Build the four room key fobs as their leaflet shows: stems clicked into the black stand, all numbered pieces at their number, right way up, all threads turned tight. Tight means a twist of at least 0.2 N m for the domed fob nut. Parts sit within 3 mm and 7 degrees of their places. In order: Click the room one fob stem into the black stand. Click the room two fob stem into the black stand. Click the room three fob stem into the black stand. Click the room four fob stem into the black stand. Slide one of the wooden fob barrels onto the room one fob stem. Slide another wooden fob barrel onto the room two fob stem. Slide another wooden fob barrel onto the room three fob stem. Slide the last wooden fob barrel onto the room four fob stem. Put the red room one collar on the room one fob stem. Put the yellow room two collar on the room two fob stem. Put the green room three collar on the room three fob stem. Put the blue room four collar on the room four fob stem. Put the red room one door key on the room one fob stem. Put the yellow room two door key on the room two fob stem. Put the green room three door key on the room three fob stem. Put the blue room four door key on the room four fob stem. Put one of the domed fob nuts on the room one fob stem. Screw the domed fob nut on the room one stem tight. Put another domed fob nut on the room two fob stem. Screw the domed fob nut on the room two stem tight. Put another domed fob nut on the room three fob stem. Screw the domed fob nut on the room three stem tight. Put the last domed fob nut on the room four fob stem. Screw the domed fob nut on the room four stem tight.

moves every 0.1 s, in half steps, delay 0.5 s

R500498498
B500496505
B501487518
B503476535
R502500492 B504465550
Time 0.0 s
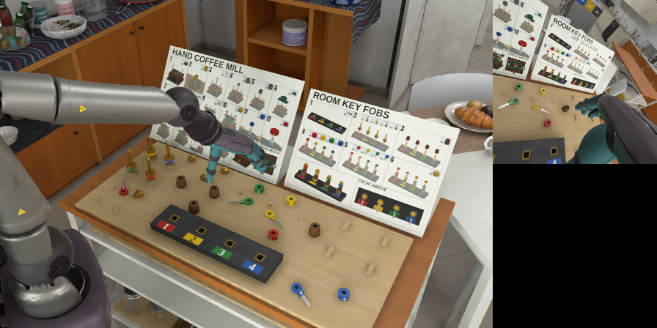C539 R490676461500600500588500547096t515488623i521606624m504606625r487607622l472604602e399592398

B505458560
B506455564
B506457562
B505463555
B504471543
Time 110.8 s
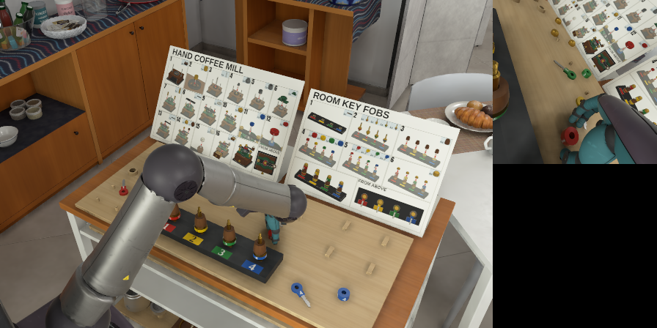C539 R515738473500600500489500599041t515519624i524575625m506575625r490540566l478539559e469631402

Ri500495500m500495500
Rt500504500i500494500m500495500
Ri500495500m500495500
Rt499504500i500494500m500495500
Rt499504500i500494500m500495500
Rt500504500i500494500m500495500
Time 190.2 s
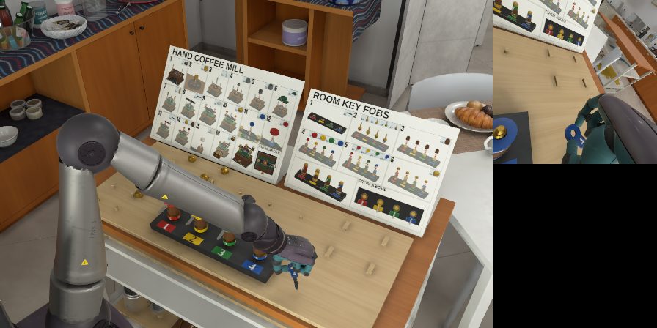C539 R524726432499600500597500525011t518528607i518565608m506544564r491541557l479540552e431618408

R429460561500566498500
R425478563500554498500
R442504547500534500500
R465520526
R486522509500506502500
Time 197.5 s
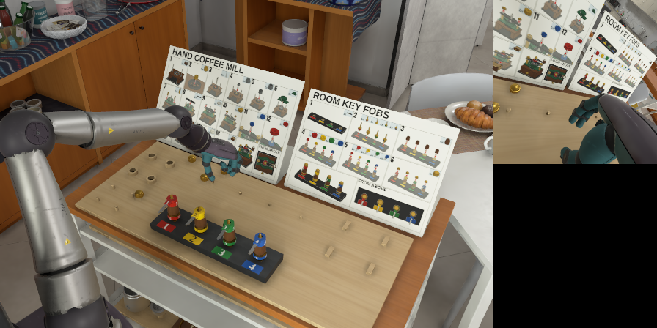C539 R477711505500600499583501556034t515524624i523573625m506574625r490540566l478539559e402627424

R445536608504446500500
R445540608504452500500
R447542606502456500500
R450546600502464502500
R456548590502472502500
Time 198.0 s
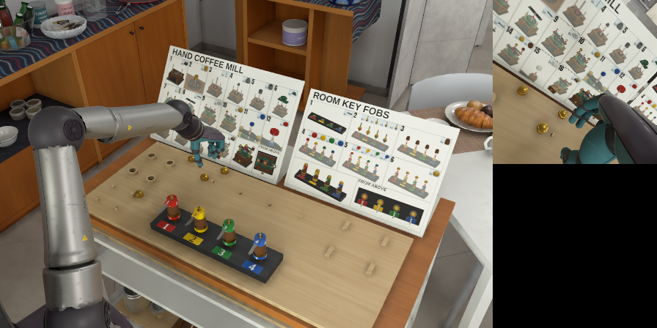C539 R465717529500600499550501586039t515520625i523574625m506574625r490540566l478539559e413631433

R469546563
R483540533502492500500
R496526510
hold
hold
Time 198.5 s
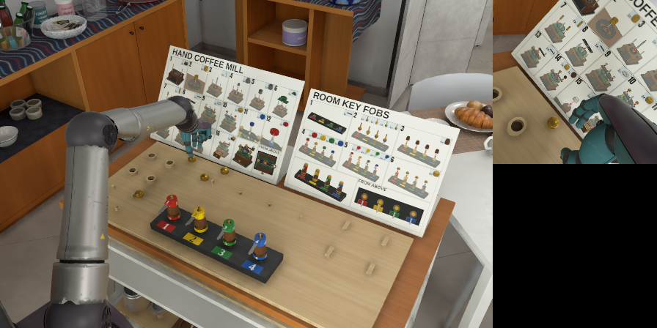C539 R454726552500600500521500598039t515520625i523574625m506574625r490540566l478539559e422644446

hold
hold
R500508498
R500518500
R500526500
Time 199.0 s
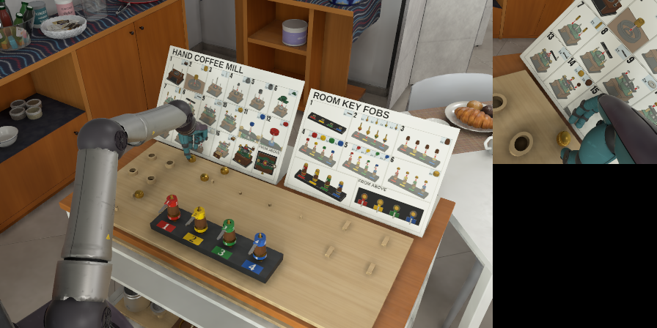C539 R451732557500600500518500598039t515520625i523574625m506574625r490540566l478539559e424649450

R500526500
R500522498
R502518496500500500500
hold
hold
hold
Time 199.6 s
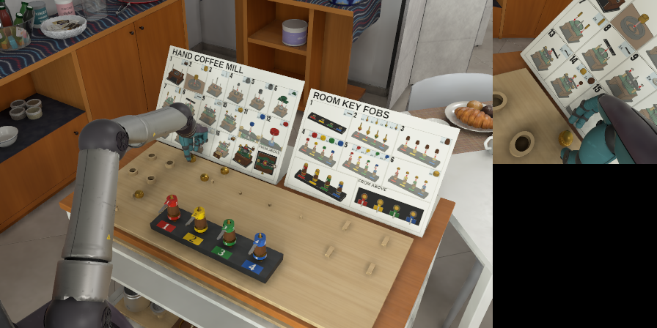C539 R451735557500600500518500598039t515520625i523574625m506574625r490540566l478539559e424651451

R498498498
hold
hold
Rt501500500
hold
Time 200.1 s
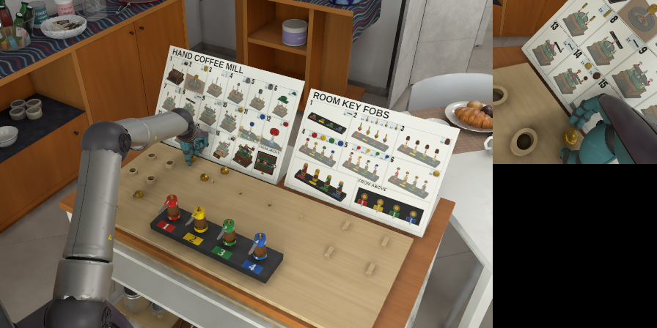C539 R452738557500600500518500598039t515520625i523574625m506574625r490540566l478539559e424651452

hold
R500498496
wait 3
Rt500505500i500495500m500496500
hold
Rt500505500i500495500m500496500
Rt500505500i500495500m500496500
Rt500505500i500495500m500496500
Rt500505500i500495500m500496500
Rt500505500i500495500m500496500
Rt500506500i500494500m500496501
Rt500501499i500499499m500496500
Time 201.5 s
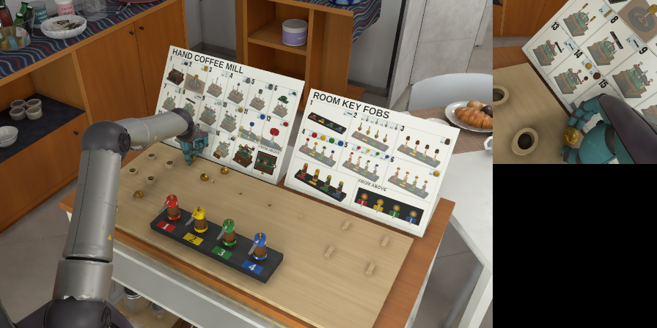C539 R452738557500600500518500598030t515524625i523569625m506570625r490540566l478539559e424651452

Rt500504499i500498499m500499500
Rt500511497i499495498m500497498r500500499
Rt501518495i499492498m500494497r500500497l500500497
Rt501520494i499491498m500493497l501500497
Rr500500497
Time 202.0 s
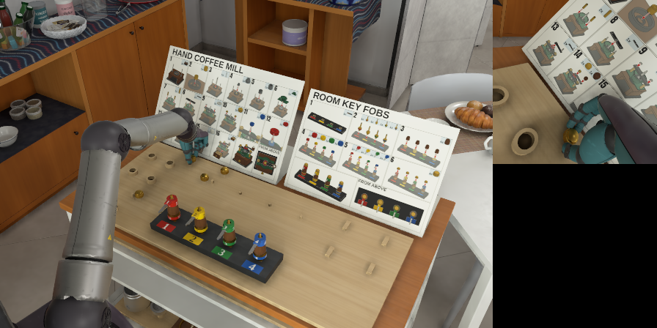C539 R451738557500600500518500598021t515528625i524562626m506564626r490540566l478539559e424651452

R500490498i498491497m500492497r500500497l501501498
R500476496t502518495i498491497l501500498
R499454484500488500500r500500497l500500498e505476482
R498432460500468500500r500500497l500500498
R497424438500444500500
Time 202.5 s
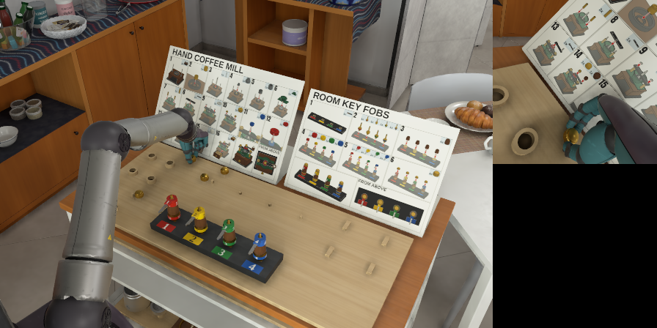C539 R452738557500600500518500598018t515530624i524562626m506563625r491540563l479539557e424651452

R497426426500424500500t502519494i498490497r499501497l500501498
R497436424500412502500t502520494l500501498
R497444428500406502500
R497450430500404502500r500501499l500501499
R495456432500404502500
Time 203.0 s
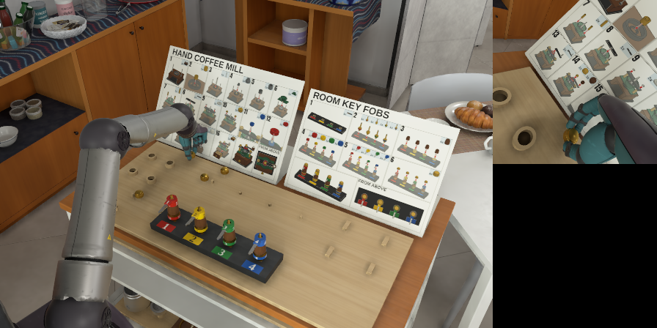C539 R451731553500600500507500600018t515530625i524562626m507563625r491540559l479540554e429644446

R497462432500404502500
R497466434500404502500t503519494m499491496r500502499e540526506
R499470434500402502500e531530515
R499470432500402502500
R499474432498402502500
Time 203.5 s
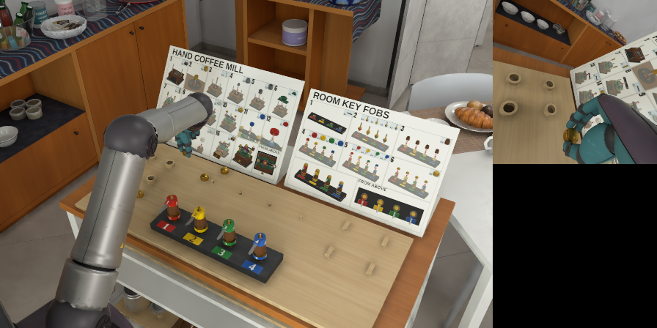C539 R450718538501600500445501583018t515530625i524562626m507563625r490541557l478541552e446639436

R499476430498404502500
R497478430498404502500
R497478428498404500500
R497482426498404500500
R497484422498404500500
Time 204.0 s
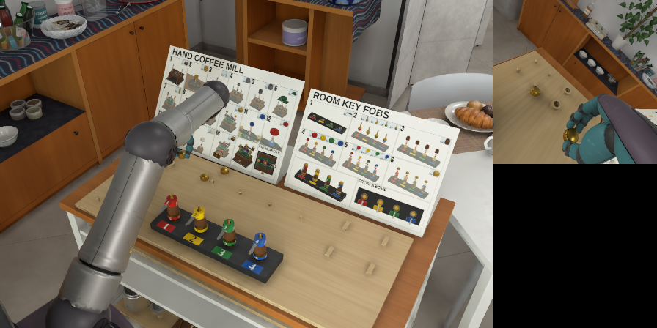C539 R450711524501600501404500526018t516530625i524562626m506563625r490543556l478542551e453644437

R496486418498404500500t500519494m500492497
R496488412498404500500
R494492404498408500500
R495500394498416498500e470440447
R496510406498434498500
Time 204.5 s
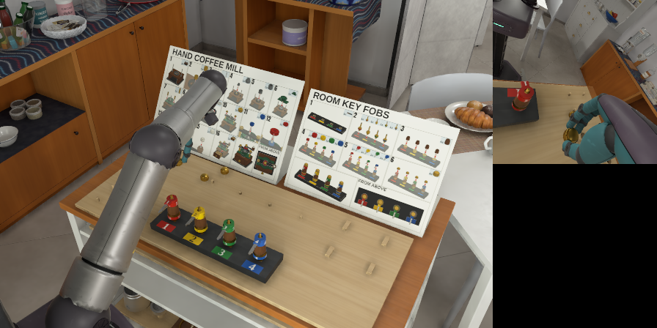C539 R449707510500600501410500457018t516530625i524562626m506563625r490543556l478542551e452645439

R499520434
R500524464498484500500
hold
hold
R500500496
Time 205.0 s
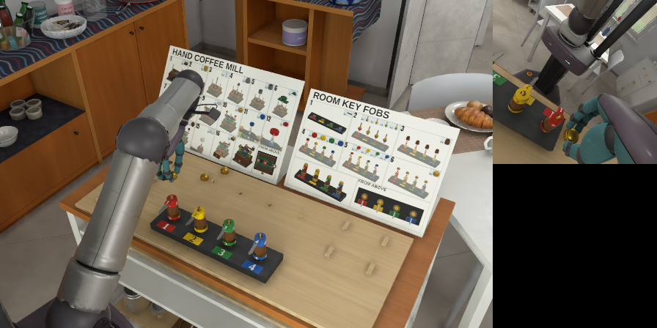C539 R448706490500600501457501410018t515530625i524562626m506563625r490543556l478542551e447634430

hold
hold
hold
R502504496
R502510496
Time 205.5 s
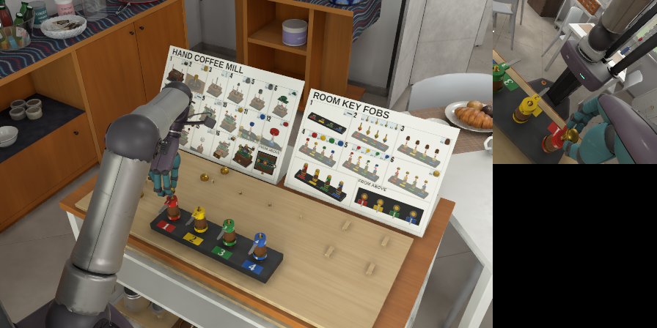C539 R448709484500600500467500406018t515530625i524562626m506563625r490543556l478542551e447633428

R502514496
R502514496
R502512498
R502510498
R500506498
hold
R500500496t502516495m500493497
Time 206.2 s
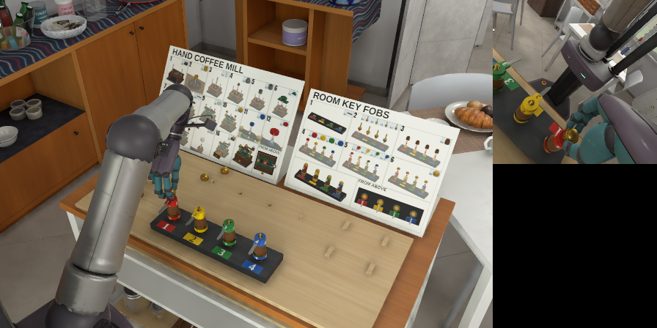C539 R448711484500600500467500406018t515530625i524562626m506563625r490543556l478542551e447633428

Rt501513496i499492497m500494497
hold
Rm500494498
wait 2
R502500498
hold
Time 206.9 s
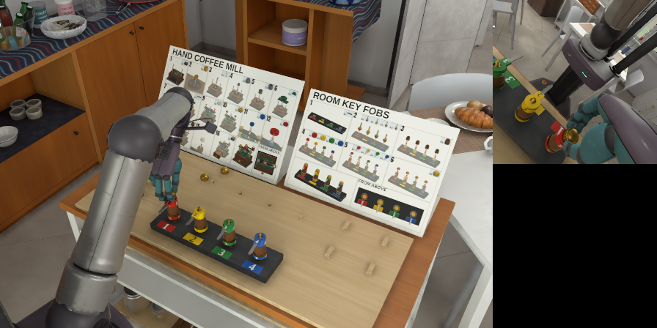C539 R448713484500600500467500406018t515529624i524561625m506563625r490543556l478542551e447633428

hold
R502500496500530500500t502517495i498491497m500493497
R502500496500564500500t502519495i498490497m500492497
R500500496500602500500t503519494
R500500498500624500500m500491496
R500500498500638500500t504519494
R500500498500642500500e485454429
R498500498500644500500
R500500498500644500500
R500498498502646500500
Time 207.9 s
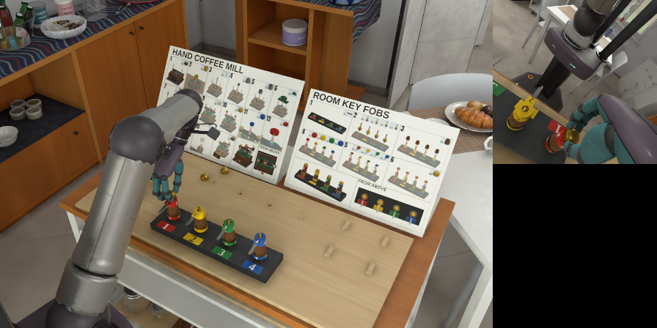C539 R448713484500600500433500426018t514530624i524561625m506564625r490543556l478542551e450632424

R500498498502646500500
R500500498502644500500
R500500498502640500500
R502498498502624500500
R502498498502606498500
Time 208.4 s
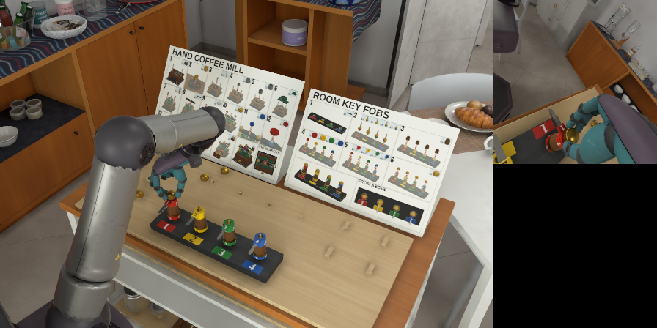C539 R448713484500600499402501521018t516530624i524562625m506563624r490543556l478542551e443621408

R502500496500592498500
R502500498500580498500
R502500498502568498500e465496480
R502500498502558498500
R500500498502556498500
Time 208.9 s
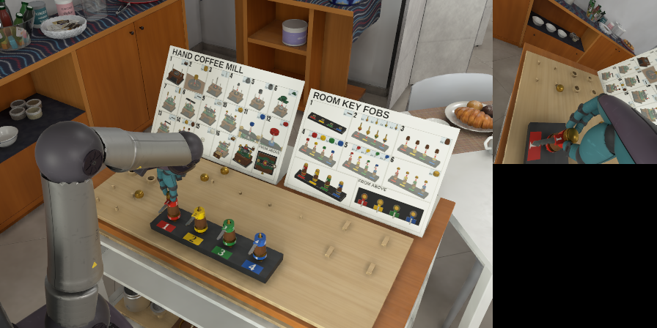C539 R448713484499600499467501594018t516530624i524562625m506563624r490543556l478542551e428614391

R502500498500556500500
R502500498500556500500e478500505
R502500498500560500500
R502500498500566498500
R502498498500570498500e469504525
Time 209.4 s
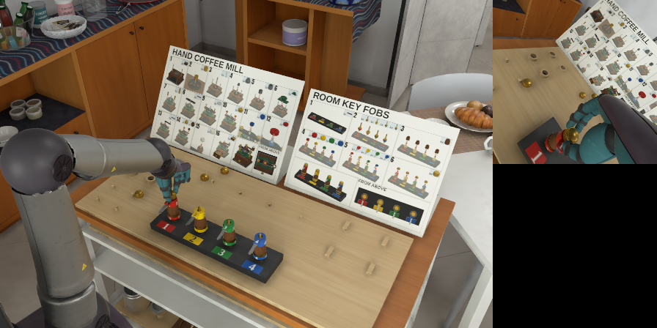C539 R448713484500600500521500598018t516530624i524562626m507563624r490543556l478542551e421613386

R502498498500574498500
R504498498500596498500
R504498498500620498500
R504498498500636498500
R502498498500642498500t500519494i498489496m499493497
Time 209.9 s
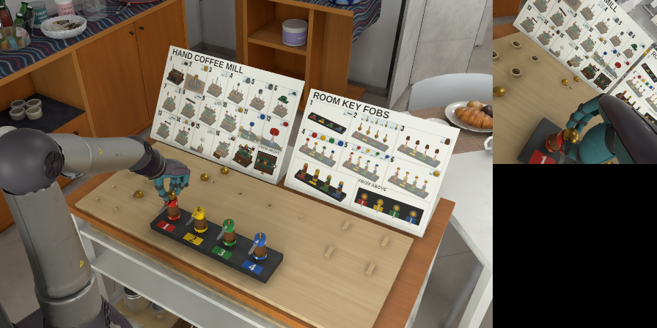C539 R447713484499600500560501580018t516530624i524562626m507563624r490543556l478542551e417613388

R502498496500644500500
R502498496500644500500
R502498496498644502500
R500500496498644502500
R500500496500644502500
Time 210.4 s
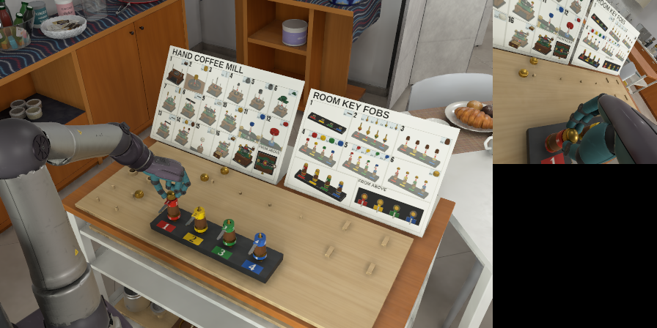C539 R448713484500600500599500512018t516529625i524561625m506562624r490543556l478542551e404618405

R500500496500644502500
R500498496500644502500
R500498498500632504500
R500498498500590504500
R500498498500546504500t504520494m500493498
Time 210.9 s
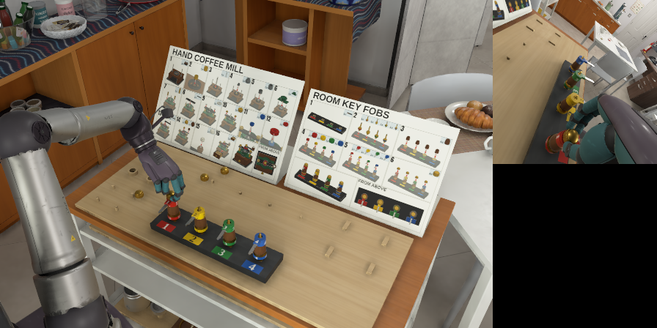C539 R448713484501600501558500419017t515529625i524560625m506562624r490543556l478542551e399632430

hold
hold
hold
R500498498502496500500t502514496i499493498m500495498
R500498498500488500500t500504499i500498499m500498499
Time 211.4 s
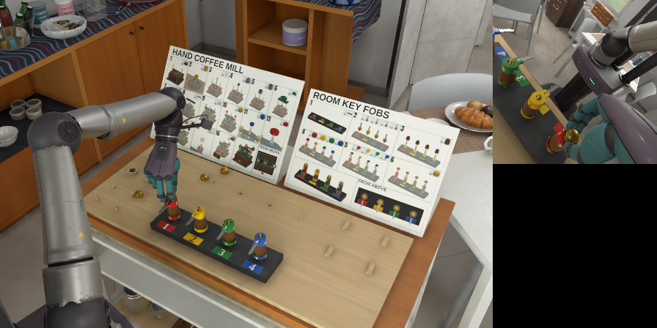C539 R448713484501600500473500404017t514529624i524560625m506563624r490543556l478542551e406639441

R500498498500466500500t500499500i500501500m500501500
R500498498500440500500t500496500i500503500m500503500
R500498498502406500500t500495500i500506500m500506500
R500498496500378500500t500495500i499507500m500506500r500499502l500500503
R500498498500362500500t500498500i499505500m501503500r500498506l501498505
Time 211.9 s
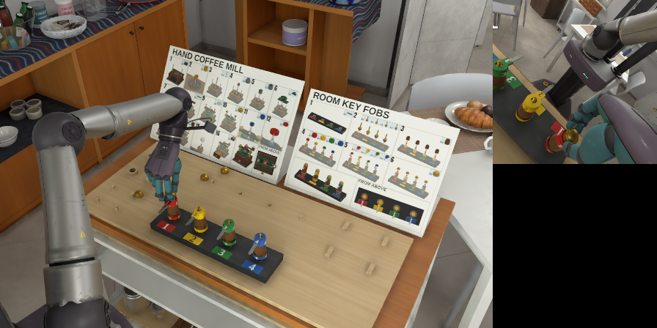C539 R448713484500600500470500405018t515529625i524561625m506563625r490543556l478542551e406639441

R500498498500354500500r500498504l500499503
R500498498500352500500t500501500r500497504l501498505
R498498498500352498500r500498503
R498498498500352498500r500499503
R496498498500352498500r500500502l500500502
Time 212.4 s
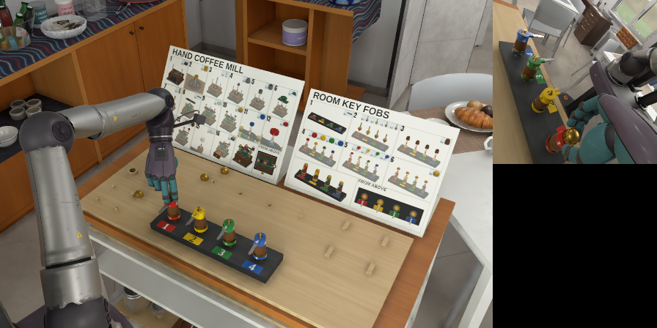C539 R448713484500600500529500404030t515524625i524568625m506569625r490542557l478542553e400633432

R496498498500352500500r500500502
R496500498502354500500r500500502
R496500498502374500500r500501501
R498498496502398500500r500501501
R498498496502414500500
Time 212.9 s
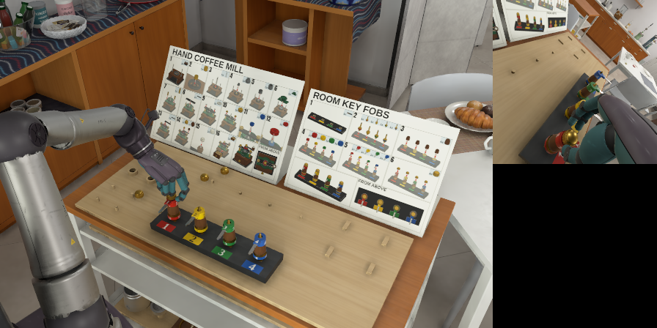C539 R448713484499600500598500482030t515524625i523569625m507569625r490539563l479539559e403619407

R500498496502422502500
R502498498502432500500
R504496498504440500500
R502498498502444500500e522498493
R502498496502446500500
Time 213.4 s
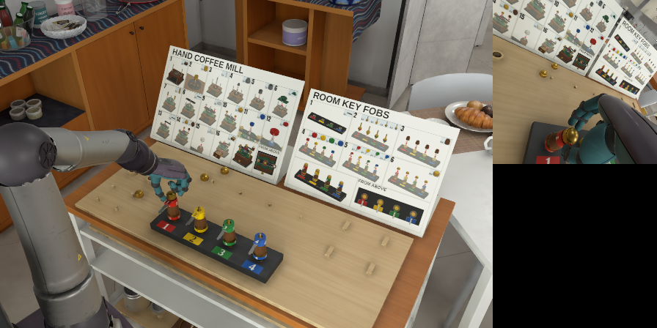C539 R448713484500600499572501569030t515524625i523569625m507569625r490540566l479539560e416613389

R502498498502444500500
R502498498502438500500e530502509
R500498500502432500500
R502496498502426502500
R502496500502420502500
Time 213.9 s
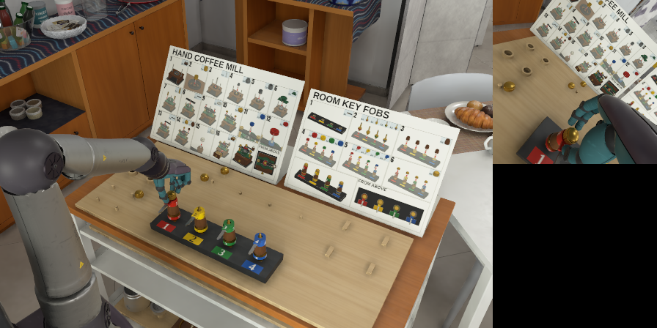C539 R447713484500600499532501595030t515524625i523569625m507569625r490540566l479539560e420613386

R500496500502400502500e558514547
R500498498502378500500
R502498498502362502500
R502500496500356502500
R502500496500352502500
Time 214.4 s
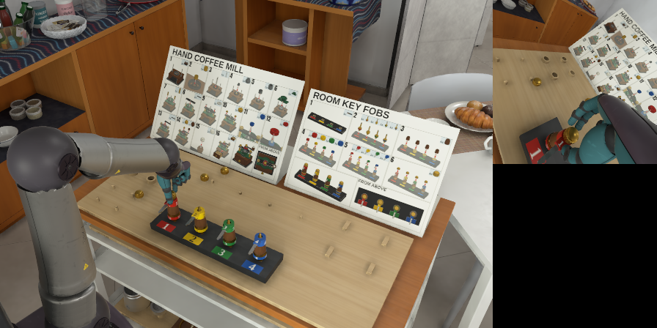C539 R448713484500600499484501599030t515524625i523569625m507569625r490540566l479539560e426614390

R504500494500352500500
R504500496498352500500
R502500496498352500500
R502502496498352498500
R502502498498352498500
